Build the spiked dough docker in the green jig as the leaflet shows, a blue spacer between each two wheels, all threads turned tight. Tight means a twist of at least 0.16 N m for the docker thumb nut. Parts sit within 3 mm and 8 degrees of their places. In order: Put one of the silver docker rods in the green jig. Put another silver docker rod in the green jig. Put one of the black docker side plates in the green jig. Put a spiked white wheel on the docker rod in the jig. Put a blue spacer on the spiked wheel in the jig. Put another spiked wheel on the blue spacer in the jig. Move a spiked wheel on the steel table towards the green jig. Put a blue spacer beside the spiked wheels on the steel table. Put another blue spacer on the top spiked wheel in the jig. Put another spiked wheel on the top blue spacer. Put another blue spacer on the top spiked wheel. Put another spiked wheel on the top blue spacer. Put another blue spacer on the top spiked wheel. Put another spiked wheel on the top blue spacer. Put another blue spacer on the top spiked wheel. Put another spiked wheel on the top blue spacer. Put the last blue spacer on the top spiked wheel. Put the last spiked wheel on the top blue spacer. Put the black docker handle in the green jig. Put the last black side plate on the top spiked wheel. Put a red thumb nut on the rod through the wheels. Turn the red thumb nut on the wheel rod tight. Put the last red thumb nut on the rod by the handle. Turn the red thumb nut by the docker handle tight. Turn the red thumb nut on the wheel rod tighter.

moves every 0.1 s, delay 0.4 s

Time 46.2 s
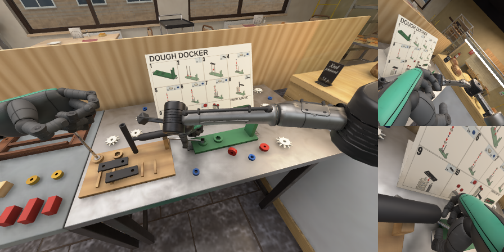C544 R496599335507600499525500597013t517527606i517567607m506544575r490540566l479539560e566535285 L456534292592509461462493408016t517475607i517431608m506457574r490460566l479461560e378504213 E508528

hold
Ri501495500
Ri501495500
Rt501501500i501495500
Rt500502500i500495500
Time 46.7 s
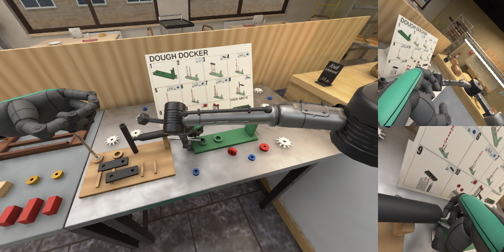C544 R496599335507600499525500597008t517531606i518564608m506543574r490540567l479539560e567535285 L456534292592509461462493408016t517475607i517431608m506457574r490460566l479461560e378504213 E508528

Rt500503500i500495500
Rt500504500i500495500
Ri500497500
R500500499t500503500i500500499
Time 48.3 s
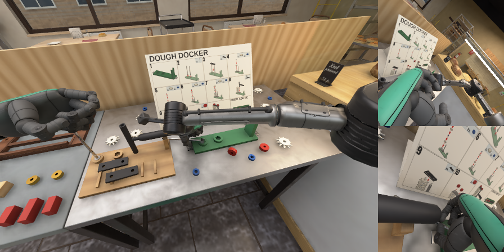C544 R496599335507600499525499597000t517536606i519555609m506544569r490540561l479539555e567535285 L456534292592509461462492408016t517475607i517431608m506457574r490460566l479461560e378504212 E508528

R498469505
R498470505m500501498r499501499l500501499e498485500
R499476503t500505498i501495497e499486499
R500486502m500501499r500501499l500501499
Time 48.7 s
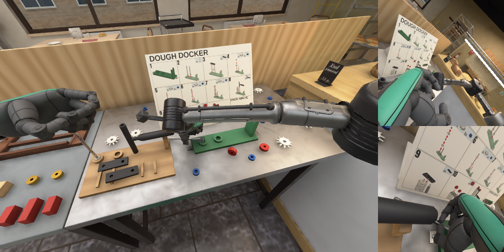C544 R496594335507600499525499597000t518536606i519554609m506544565r491540558l479540552e567532285 L456534292592509461462493408016t517475607i517431608m506457574r490460566l479461560e378504213 E508528

R500494501r500501499
Rr500502499
Rt501505498i501495498
hold
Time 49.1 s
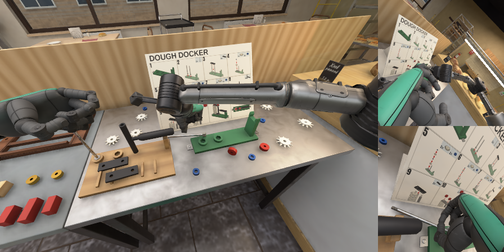C544 R495583337507600499525499597000t518539605i519550606m506545563r490541557l478541551e567527285 L456534292592509461462493408016t517475607i517431608m506457574r490460566l479461560e378504213 E508528

Rt500501500i500498500m500501499r500501499l500501499
Ri500498500m500500501r500500501l500500501
Rt500502500i500498501
Ri500500501
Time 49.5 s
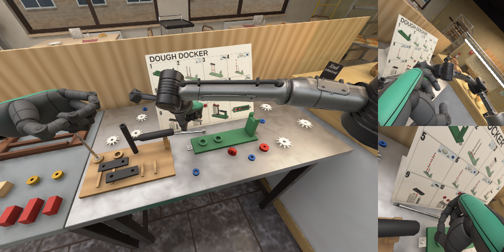C544 R495582337507600499525500597000t518539605i520550607m506545563r490543556l478542551e566527285 L456534292592509461462492408016t517475607i517431608m506457574r490460566l479461560e378505213 E508528

Ri500500501
Rt500502499i500500501
hold
Ri500500501
hold
Ri500500501
hold
Ri500500501
hold
Ri500500501
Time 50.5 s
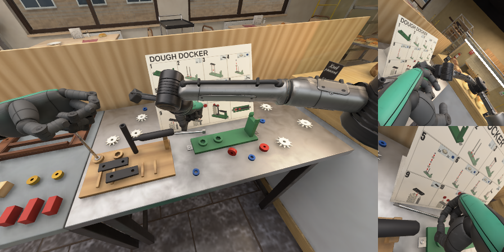C544 R496582337507600499525500597000t518540606i519552612m506545564r490543557l478542552e566527285 L456534292592509461462493408016t517475607i517431608m506457574r490460566l479461560e378505213 E508528

Ri500500501
R500503503500497502500i500501501
R500507506500494504500i500501501
R500511510501490506500
R500514512501487508500i500501501
R500516513501486509500
R500515513501487508500i500501501
R500511510501490506500
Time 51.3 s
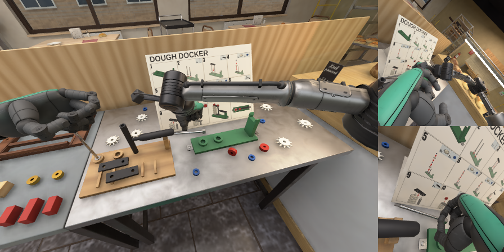C544 R495585339503600499519500598000t518540606i519553613m506545564r490543557l478542552e570530284 L456534292592509461462493408016t517475607i517431608m506457574r490460566l479461560e378505213 E508528

R500507507501494505500
R500503504500497503500i500500501
hold
Ri500501501
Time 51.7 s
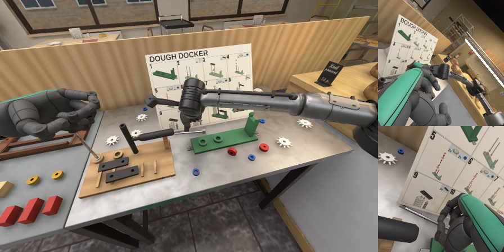C544 R495591345493600500500500600000t518540605i519554614m506545564r490543557l478542552e576535283 L456534292592509461462492408016t517475607i517431608m506457574r490460566l479461560e378505213 E508528

Ri500501501
Ri501498500
Ri501498500
Ri501498500
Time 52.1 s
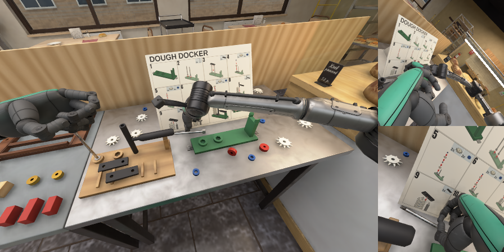C544 R495592346489599499496500600000t518540605i519555616m506545564r490543557l478542552e577536282 L456534292592509461462493408016t517475607i517431608m506457574r490460566l479461560e378505213 E508528

Ri500498500
Ri500498500
Ri500498500
Ri500498500
Ri500498500
Ri500498500
Ri500498500
hold
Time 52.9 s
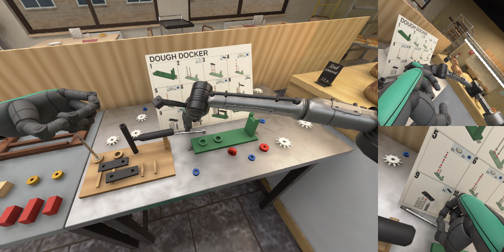C544 R495592346489599499496500600000t518540606i520550617m506545564r490543557l478542552e577536282 L456534292592509461462493408016t517475607i517431608m506457574r490460566l479461560e378505213 E508528

Ri500498500
Ri500499500
Ri500498500
Ri500505502
hold
Ri500505502
Ri500505502
Ri500505502
Ri500505502
Ri500505502
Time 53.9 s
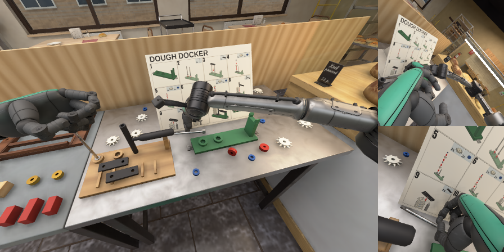C544 R495592346489599499496500600000t518540606i520554619m506545564r490543557l478542552e577536282 L456534292592509461462493408016t517475607i517431608m506457574r490460566l479461560e378505213 E508528

Ri500505502
Ri500505502
Ri501505502
Ri501505501
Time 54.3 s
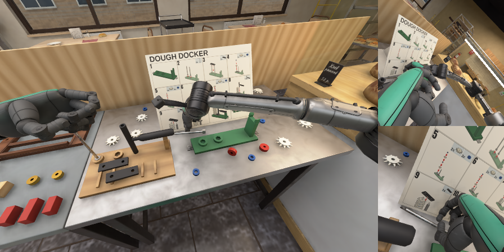C544 R495592346489599499496500600000t518540605i520560622m506545564r490543557l478542552e577536282 L456534292592509461462493408016t517475607i517431608m506457574r490460566l479461560e378505213 E508528

Ri500505501
Ri500505501
Ri500504501
hold
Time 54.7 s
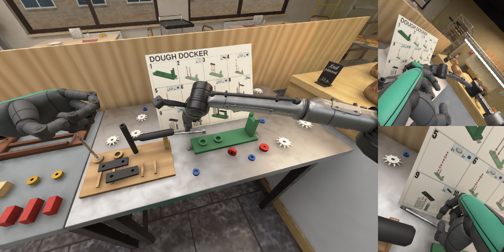C544 R495592346489599499496500600000t518540605i521566624m506545564r490543557l478542552e577536282 L456534292592509461462493408016t517475607i517431608m506457574r490460566l479461560e378505213 E508528

hold
hold
hold
hold
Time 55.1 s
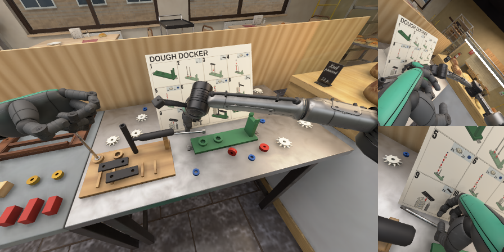C544 R495592346489599499496500600003t518540605i521572625m506545564r490543557l478542552e577536282 L456534292592509461462493408016t517475607i517431608m506457574r490460566l479461560e378505213 E508528

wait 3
R502506497
R504512495
R504514496e503503499
R502510498
R500507498
R500505497
R501503497
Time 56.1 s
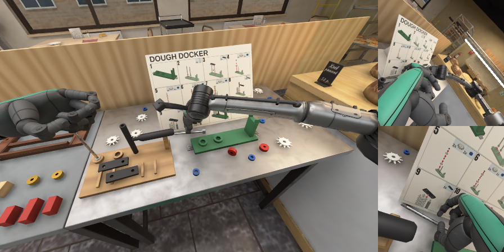C544 R496596345490599499496500600003t518540605i521572625m506545564r490543557l478542552e578538282 L456534292592509461462493408016t517475607i517431608m506457574r490460566l479461560e378505213 E508528

R501501496
R500500495
R500500495
R500500495
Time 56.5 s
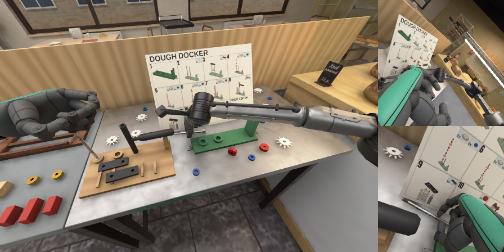C544 R496599344489599499496500600004t518540605i521573626m506545564r490543557l478542552e578538282 L456534292592509461462493408016t517475607i517431608m506457574r490460566l479461560e378505213 E508528

R500500495
R500499495
R501499496
hold
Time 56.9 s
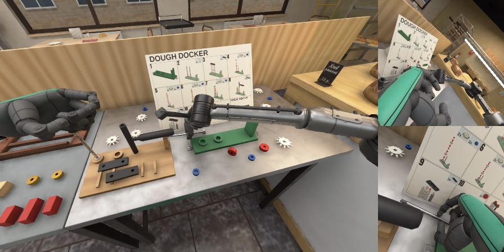C544 R496599342489599499496500600004t518540605i521573626m506545564r490543557l478542552e579539281 L456534292592509461462493408016t517475607i517431608m506457574r490460566l479461560e378505213 E508528

R500500499
hold
hold
R500492501t500491501i496512497m500499511r500497509l501497508
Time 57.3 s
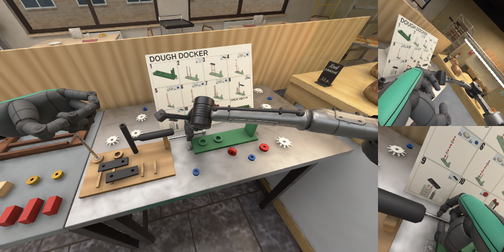C544 R496599340489599499496500600004t518540605i521573626m506545564r490543557l478542552e580539281 L456534292592509461462493408016t517475607i517431608m506457574r490460566l479461560e378505213 E508528

R500485502500499500500i494512495
R498483502501498499500t500492500i495509500m500500507r500499506l501499505
R496486501501496498500t500499499i498498502m500500498r500501498l500501498
R492494503501493495500t500495500i500499492m500500501r500500501l500500501
R490502506501490493500i501494483e486494505 L500500500
